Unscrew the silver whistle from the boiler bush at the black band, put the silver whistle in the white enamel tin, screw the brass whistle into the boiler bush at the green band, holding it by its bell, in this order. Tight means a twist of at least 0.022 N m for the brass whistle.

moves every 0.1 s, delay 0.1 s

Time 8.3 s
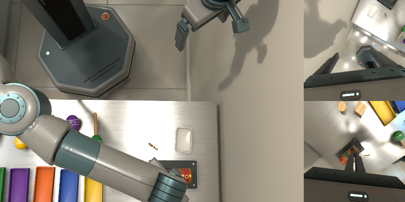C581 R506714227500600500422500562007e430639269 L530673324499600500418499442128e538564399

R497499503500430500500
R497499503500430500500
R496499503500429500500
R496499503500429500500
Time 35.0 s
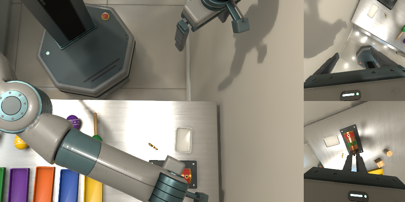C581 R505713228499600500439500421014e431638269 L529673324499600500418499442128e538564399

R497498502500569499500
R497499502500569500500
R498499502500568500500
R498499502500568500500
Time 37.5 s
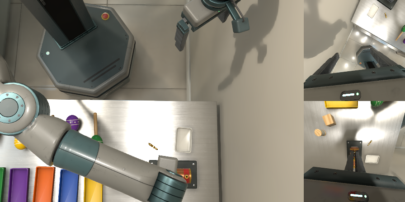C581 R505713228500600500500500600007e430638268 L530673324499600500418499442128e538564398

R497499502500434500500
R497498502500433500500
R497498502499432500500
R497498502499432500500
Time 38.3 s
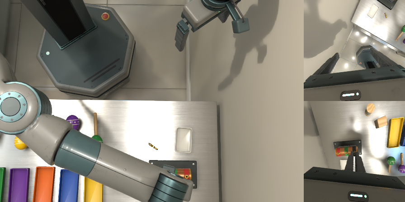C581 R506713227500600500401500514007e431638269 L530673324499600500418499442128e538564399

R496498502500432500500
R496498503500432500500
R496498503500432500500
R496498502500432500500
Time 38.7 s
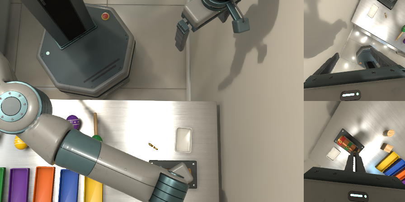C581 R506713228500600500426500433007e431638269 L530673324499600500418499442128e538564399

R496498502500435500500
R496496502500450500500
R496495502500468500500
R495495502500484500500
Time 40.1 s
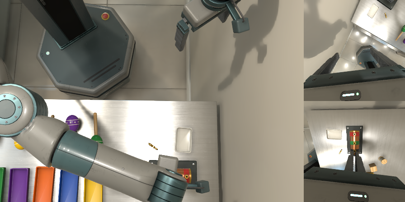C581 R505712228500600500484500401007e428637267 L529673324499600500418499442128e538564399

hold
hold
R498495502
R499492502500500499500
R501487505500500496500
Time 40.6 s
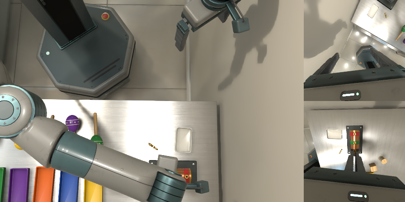C581 R505711228500600500483500401007e428637267 L530673324499600500418499442128e538564399

R503486509499500493500
R508488516498500487500
R511492521497500483500
R515497526497500479500
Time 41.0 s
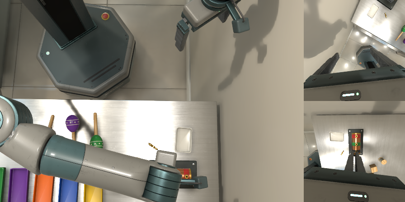C581 R508707232511599497483499401007e418635259 L529673324499600500418499442128e538564399

R516500529497500477500e456517476
R517505530497500476500e460525481
R517511530497500475500e463531485
R516521528497500475500e466534489
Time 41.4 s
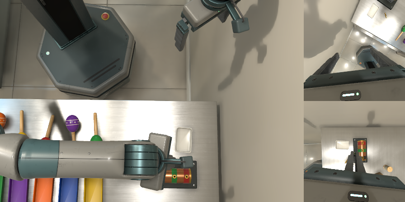C581 R513709241536593493483499401007e404641252 L529673324499600500418499442128e538564399

R516528527497500475500e469541494
R515534525496499475500
R515535525496499476500
R514535524496499476500
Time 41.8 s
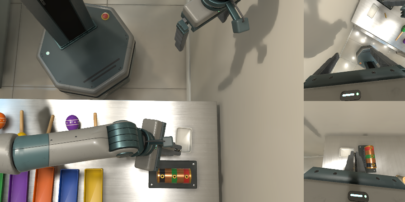C581 R519719249560579489483500401007e394655250 L529673324499600500418499442128e538564398

R513533523497500478500
R510527519497500482500
R507519514498500487500
R504510508498500492500
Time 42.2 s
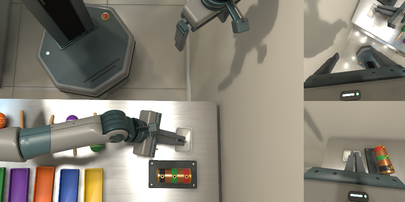C581 R523729256575564488483500401007e388672254 L529673324499600500418499442128e538564398

hold
hold
hold
hold
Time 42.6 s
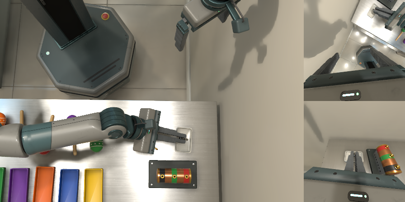C581 R524730257578562487483500401007e388675255 L529673324499600500418499442128e538564398

hold
hold
R499499500
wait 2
R500501500
R500504499
R501509499
R502511499
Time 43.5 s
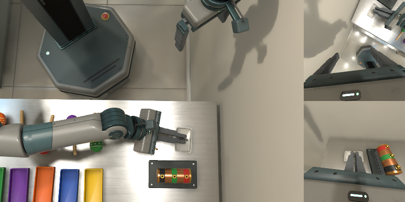C581 R524732256577562487483500401007e388676256 L529673324499600500418499442128e538564398

R502511500
R502508500500500500510
R501505500500500500508
hold
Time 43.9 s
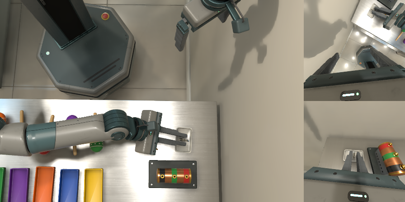C581 R525735256577562487483500401015e389678257 L529673324499600500418499442128e538564398

hold
hold
hold
R499494501e502496498
R498490501500500500503e501492496
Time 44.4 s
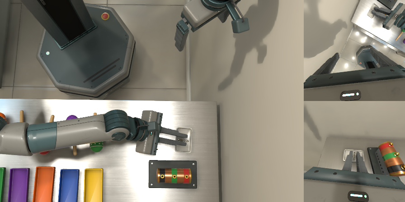C581 R525736256577562487483500401015e389678257 L529673324499600500418499442128e538564398

R496483500500501501500e500489494
R492480499501503502504e499487493
R485482498502507505500
R478487496504510508503
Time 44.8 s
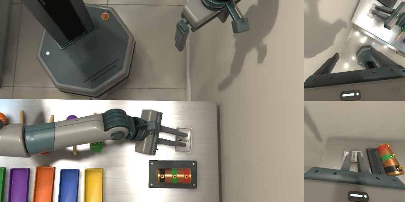C581 R524731256576563486482500402021e389674255 L529673324499600500418499442128e538564398

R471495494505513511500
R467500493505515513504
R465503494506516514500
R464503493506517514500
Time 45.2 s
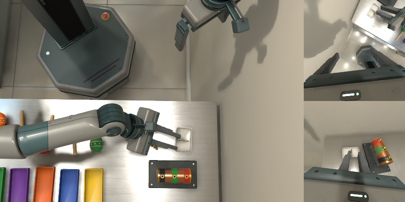C581 R515729253566572479467502406028e387672253 L529673324499600500418499442128e538564398

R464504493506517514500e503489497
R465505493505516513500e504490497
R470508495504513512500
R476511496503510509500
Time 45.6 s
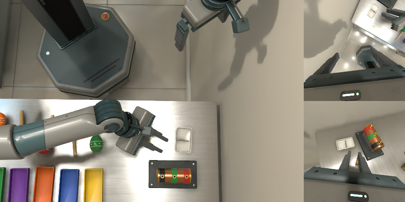C581 R505730251551582474452502412028e387669252 L529673324499600500418499442128e538564398

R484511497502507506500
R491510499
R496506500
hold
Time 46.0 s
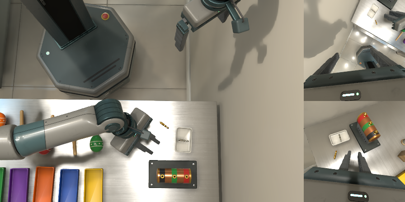C581 R499735250542586471443500418028e388669253 L529673324499600500418499442128e538564398

hold
hold
R501499505
R504498510
R510498520500501500500
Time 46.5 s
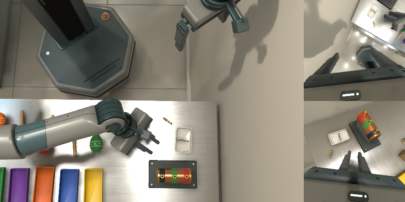C581 R499735251541586471443500418028e388670253 L529673324500600500418499442128e538564398

R515497529500501500503
R520497537
R522497541500502500497
R522498540
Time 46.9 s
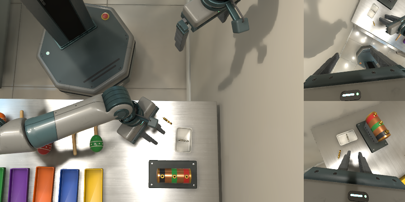C581 R505734261541586471442500418028e396672256 L529673324500600500418499442128e538564398

R519500535
R513501525500501500500
R508501517e515500508
hold
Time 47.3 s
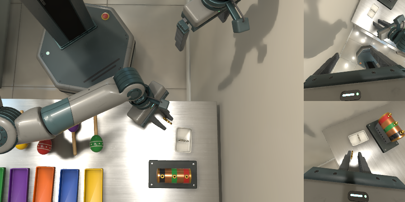C581 R511735271540587470441500419028e404673261 L530673324499600500418499442128e538564398

hold
hold
hold
R499501501500500500496
R499504501500500500492
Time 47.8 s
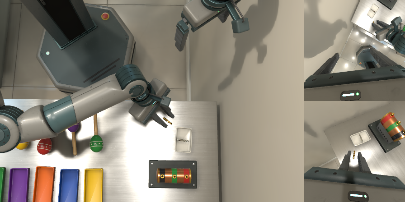C581 R511735272540587470441500419026e405673261 L529673324499600500418499442128e538564398

R498507501
R498509500
R498508500
R499506500
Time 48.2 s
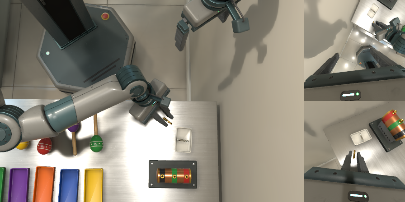C581 R511738272540587470441500419020e405674262 L529673324499600500418499442128e538564398

hold
R499501501
R499500501500500500480
hold
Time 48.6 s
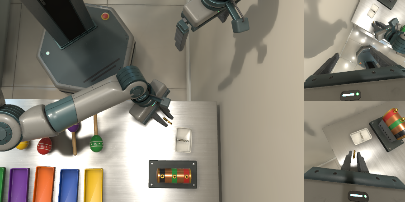C581 R511739272540587470441500420021e405675262 L529673324499600500418499442128e538564398

hold
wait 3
R499497501
R499492500
R499483496497498501500
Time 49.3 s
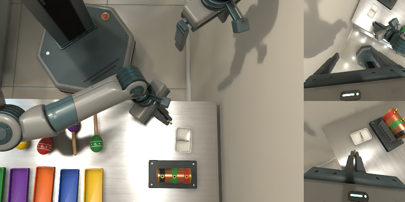C581 R511738272540587470441500419007e405674262 L529673324499600500418499442128e538564398

R499474490494495501500
R500468483490492503500
R500464478487489504500
R500463475485488504500
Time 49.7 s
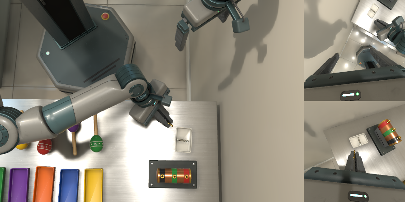C581 R512729268540585465447491416007e405668259 L529673324499600500418499442128e538564398

R500463474484487504500
R500463473483487504500
R501462473483486504500
R501462474484486504500
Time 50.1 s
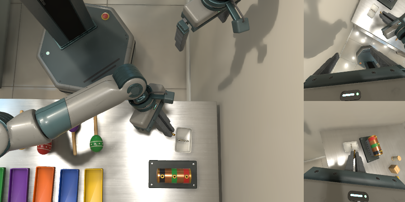C581 R512717259543579456461472412007e405658256 L529673324499600500418499442128e538564398

R500464475484487505500e496468490
R500470479487489504500
R500476484488489505500
R500486491484478513500
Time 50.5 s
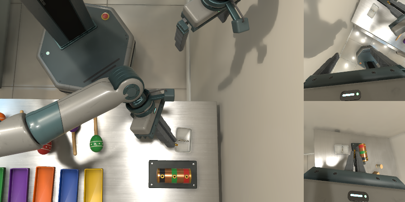C581 R513707251545574450475457413007e404648253 L529673324499600500418499442128e538564398

R499492496477465523500
R499497499471454532500
R499498501468449536500e512452502
R498499501467448537500
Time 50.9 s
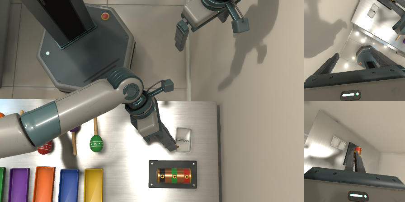C581 R513706250546572449529433431007e406636252 L529673324499600500418499442128e538564398

R498499500467448537500
R498498500467448537500
R498498500467448538500e518452514
R498498500467448538500
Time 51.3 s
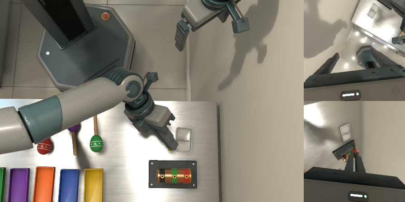C581 R513705250547572448581442492007e411621255 L529673324499600500418499442128e538564399

R498499499468450536500
R498500493475464527500
R499502485481479516500
R500504473483490508500
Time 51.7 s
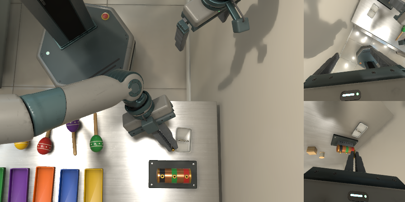C581 R513706248546571447586477545007e416610260 L530673324499600500418499442128e538564398

R501505463482494504500e502520497
R501506457480494503500e503528496
R501507456479494503500
R501509463482495502500
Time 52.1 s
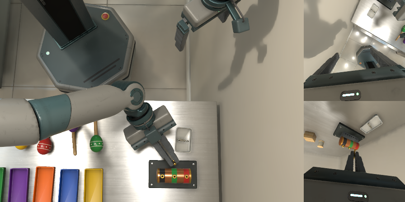C581 R514708235547561437583492554007e416616259 L529673324499600500418499442128e538564398

R500510473486496502500
R499509485
R499508494
R499505498
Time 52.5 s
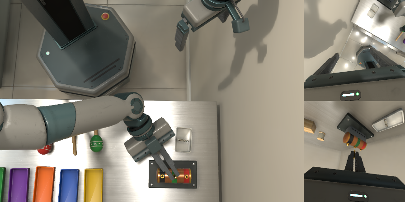C581 R515712228549554431582500558007e418621259 L530673324499600500418499442128e538564398

hold
hold
hold
R499499501498500498500
R499500501496500497500
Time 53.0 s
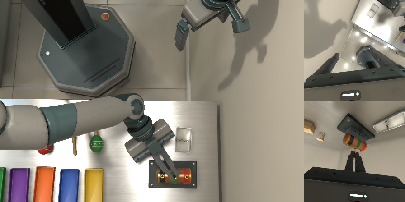C581 R515712228549554431582500558007e418621259 L529673324499600500418499442128e538564398

R499501501
hold
R499501500
R498502500499500500500
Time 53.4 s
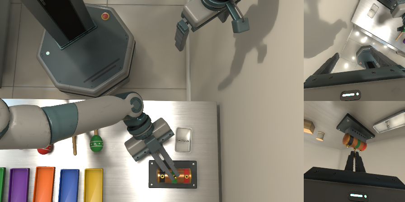C581 R515713228550550430582500558007e418623259 L529673324499600500418499442128e538564398

R498502500
R498502501
hold
hold
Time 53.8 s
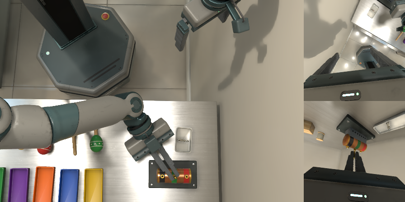C581 R515714228550550429582500558007e419624259 L529673324499600500418499442128e538564398

R499500500500508500500
R499500500501515500500
R499500500500522500500
R500500501500523499500
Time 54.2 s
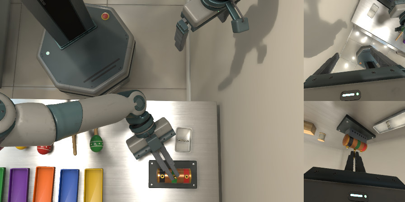C581 R515714228542550424587501549007e424626263 L529673324500600500418499442128e538564398

R500500500500524499500
R500500500501524499500
R500500500501524499500
R500500500500523499500e527527529
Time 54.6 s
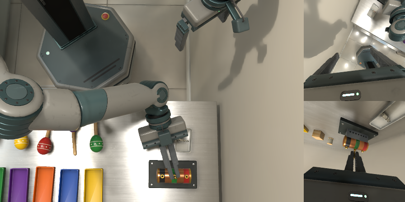C581 R515714228520550415597501523007e434632272 L529673324500600500418499442128e538564398

R500500500500523499500e527534531
R500500500500523499500
R499500500500523499500
R499500500500522499500
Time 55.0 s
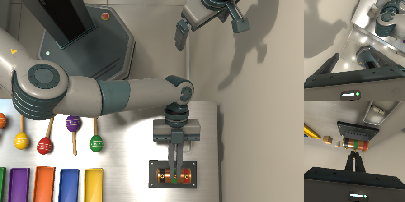C581 R515714228495550413600501495007e444642283 L529673324500600500418499442128e538564398

R499499500500515499500
R499497500500508499500
hold
hold
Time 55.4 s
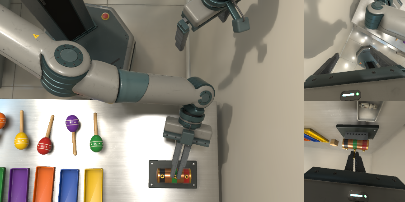C581 R515714228481550415598500478007e449648292 L530673324499600500418499442128e538564398

hold
hold
hold
hold
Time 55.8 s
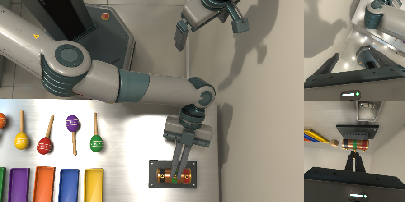C581 R515714228481550416598500478007e449648293 L529673324499600500418499442128e538564398

R498497500500500500519
hold
hold
R498499501
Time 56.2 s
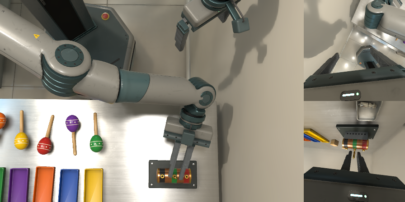C581 R515713228481550416597500478026e449647293 L530673324499600500418499442128e538564398

R498499501502501498500
R498498501508504494500
R498498500514507489500
R499497500517508487500
